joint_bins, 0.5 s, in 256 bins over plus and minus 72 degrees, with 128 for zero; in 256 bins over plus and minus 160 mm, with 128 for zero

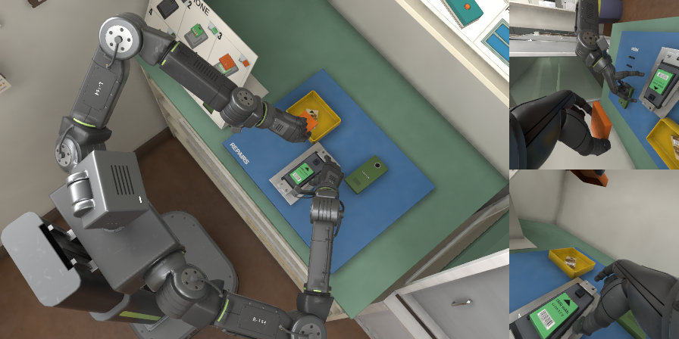R joints 47 54 -50 109 64 -46 32, 553 -148 79, 8 42 -90, 92 32 23, 49, tips 13 -3 104, 12 81 106, 6 37 62, -8 34 56, -18 33 50. L joints 131 18 -122 108 -117 26 -165, 545 -60 245, 73 3 -69, -5 100 0, 28, tips 13 -12 105, 13 -67 105, 6 -38 53, -9 -36 47, -18 -35 43. Torso joints 634. Base. Camera 157 -394 1448, 18 25 -95, 78 -62 -2

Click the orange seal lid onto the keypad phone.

134 127 124 118 139 132 82 156 128 128 128 128 128 128 128 128 128 128 128 128 128 128 128 91 123 137 130 78 148 153 39 127 128 128 128 128 128 128 128 128 128 128 128 128 128 128 128 128 128 128
